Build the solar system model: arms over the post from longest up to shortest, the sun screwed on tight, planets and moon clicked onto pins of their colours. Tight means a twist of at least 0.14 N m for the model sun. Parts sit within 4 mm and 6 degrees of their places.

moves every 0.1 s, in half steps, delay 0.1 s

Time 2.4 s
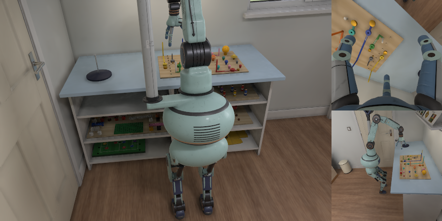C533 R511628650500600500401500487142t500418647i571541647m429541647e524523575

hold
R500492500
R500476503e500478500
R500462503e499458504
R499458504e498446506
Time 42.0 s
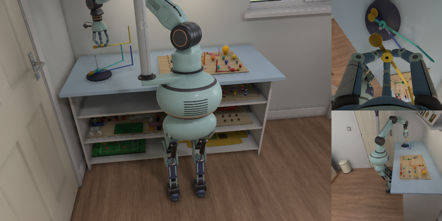C533 R393634662500600500569500573023t500482646i517510646m483510646e463542618

R470508493
R488506496500502503500
hold
hold
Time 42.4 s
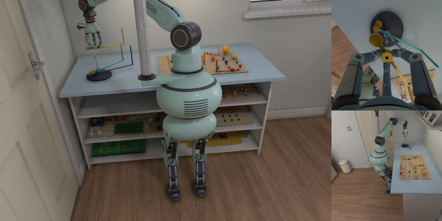C533 R385636660500600500573500568023t500482646i517510646m483510646e458548617

hold
R492516504
R485532507
R484540505
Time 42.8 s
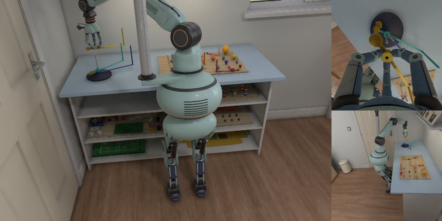C533 R385637660500600500573500568023t500482646i517510646m483510646e457549617

R485538504
R492532501
R497524500
R502520501
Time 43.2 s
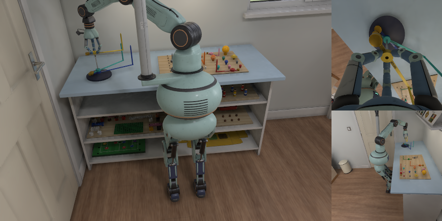C533 R382645661500600500573500568023t500482646i517510646m483510646e454555619

R502516501
R500508500
hold
R500500500
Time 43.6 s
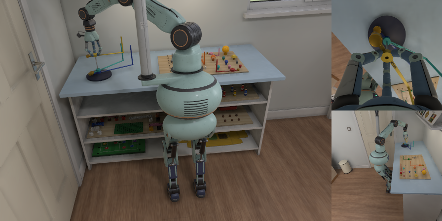C533 R382649661500600500573500568023t500482646i517510646m483510646e453557619

hold
R500502500
R500516500
R500534500
R500558500
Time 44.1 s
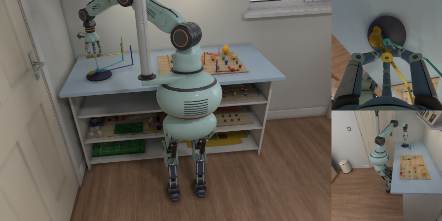C533 R382651661500600500573500568023t500482646i517510645m483510646e453557619

R500574500
R500576500
R500564500
R500546500
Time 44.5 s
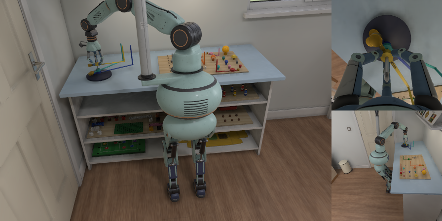C533 R382666661500600500573500568023t500482646i517510645m483510646e450564621

R500526500t500512495i486493493m515490491
R500512500t500504498i495498498m505496497
Rt500499500i501500500m499501500
Rt500497500i503501500m498502500
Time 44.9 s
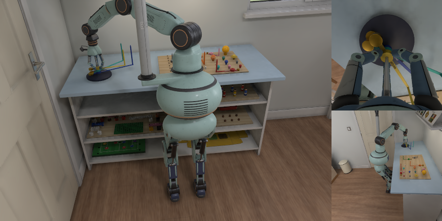C533 R382671661500600500573500568024t500481646i518511646m482510646e449568622

Rt500495500i504502500m496502500
Rt500492500i507503500m494503500
Rt500494500i504502501m496502500
Rt500497500
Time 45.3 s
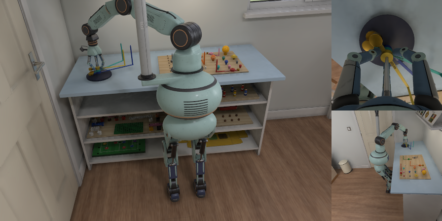C533 R382671661500600500573500568036t500474647i523513646m477513646e449568621

hold
hold
R500482500
R500458500
R500428500
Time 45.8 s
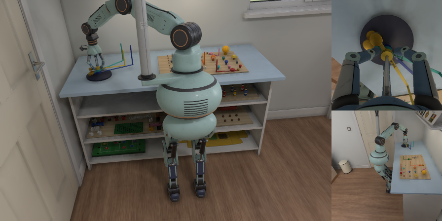C533 R382668661499600500573500568039t500472647i524514647m476513646e449567621

R503410500t500501500i499499500m501500500
R512408504t500504499i494497498m506497498
R524418508t500501500i499500500m501500500
R545440516
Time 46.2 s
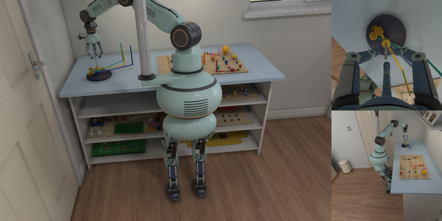C533 R384648662499600500573500568033t500475646i521512646m479512646e455554619

R570456523498498499500i502501501
R595468532498496499500
R613474538500494500500
R622480539501494498500
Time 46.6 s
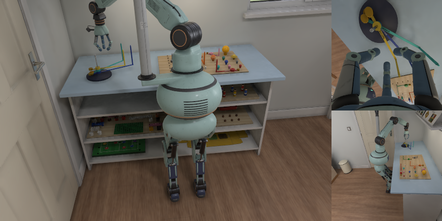C533 R404640668499600500571501570036t500474646i523513647m478513646e468540621

R625486539500492497500
R622492539500492497500
R621498541498492499500
R624506540500492500500
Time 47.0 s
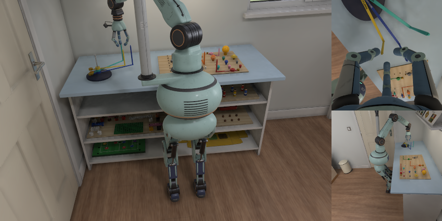C533 R427638676499600500567500574036t500474646i523513647m478513646e479532622

R624512540501492498500
R621518541500492497500
R619524540500490497500
R622528539501490498500
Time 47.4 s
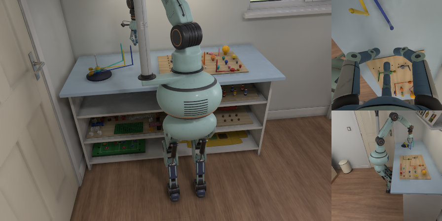C533 R454641685500600500562501578036t500474646i523513647m478513646e492527625

R619528540500492500500
R619528540500492500500
R619528540501490498500
R619528540501490498500
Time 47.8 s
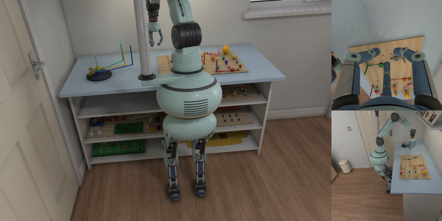C533 R484648694499600500556501583036t500474646i523513647m478513646e505528632

R619530540501490498500
R621530541501492498500
R618528541501492498500
R619528540501492498500
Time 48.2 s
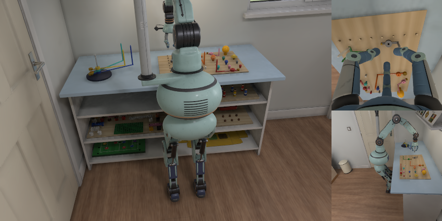C533 R507654702499600500551500586036t500474646i523513647m478513646e513531637

R619528540501492498500
R619528540501494498500
R618528538501494498500
R616526537501494498500
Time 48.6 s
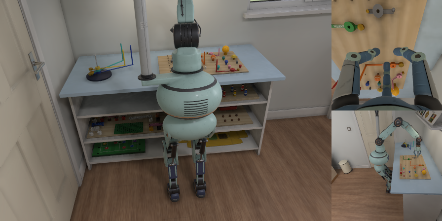C533 R533660711499600500546500589036t500474646i523513647m478513646e525539644

R612526537501494498500
R591524531
R564520521500498500500
R538522513
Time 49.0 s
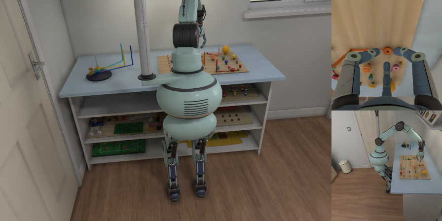C533 R555665718499600500543500590036t500474646i523513647m478513646e537548650

R515522506
R505514504
R500504500501500498500
hold
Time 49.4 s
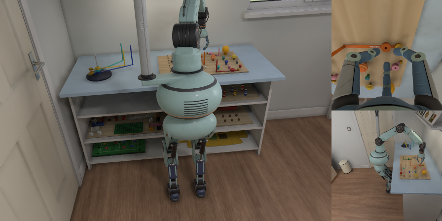C533 R559669719499600500543500590036t500474646i523513647m478513646e540553652

hold
R501516498
R502532497
R502544497
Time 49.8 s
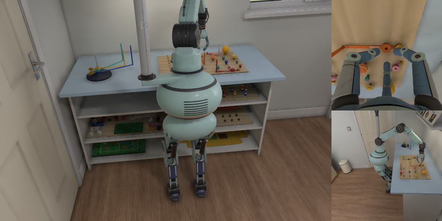C533 R559671719500600500542500591036t500474646i523513647m478513646e540553653

R501548498
R498542499
R500526500
R500512500
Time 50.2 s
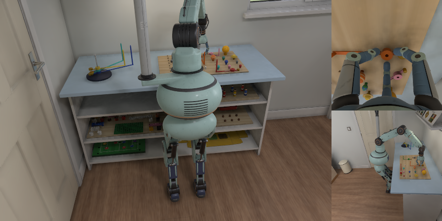C533 R559680718500600500543500591036t500474646i523513647m478513646e541559655

R500504500
hold
Rt500505500i496497500m504498500
hold
Rt500505500i495497500m504497500
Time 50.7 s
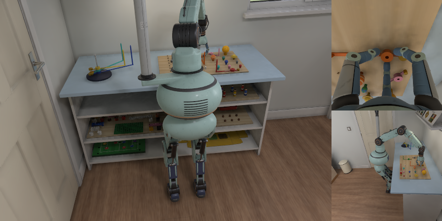C533 R559681718500600500543500591035t500475647i522513647m478513646e541560656

Rt500505500i495498500m504497500
Rt500505500i495498500m504497500
Rt500502499i496498498m504498498
Rt500508496i488493494m511493494
Rt500514492i481489488m519489489
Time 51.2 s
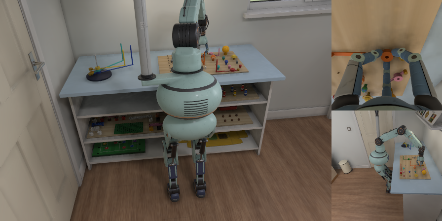C533 R559681718500600500543500591025t500480647i518510647m482511647e541560656

Rt500516492i480488487m520489488
Ri480488488
hold
Rm519489489
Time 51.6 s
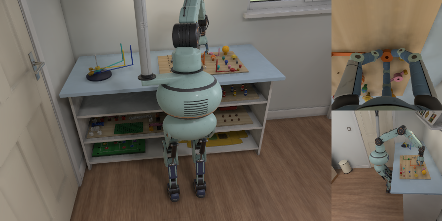C533 R559681718500600500543500591023t500481646i517510646m483510646e541560656

hold
R500496500
R500484500
R500472500
R496466499
R488464496
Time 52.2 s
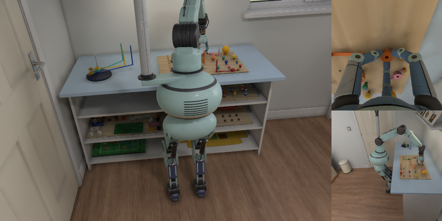C533 R559678718500600500543500591023t500481646i517510646m483510646e541558655

R468466489500498500500
R446468483500496500500
R423464476498494499500
R410458471498492499500
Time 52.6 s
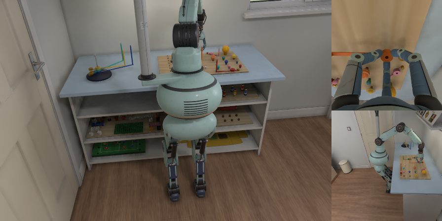C533 R552671716500600501541500591023t500481646i517510646m483510646e537551652

R406456469500492500500
R403456470499492502500
R403456470499490502500
R403456470499488502500
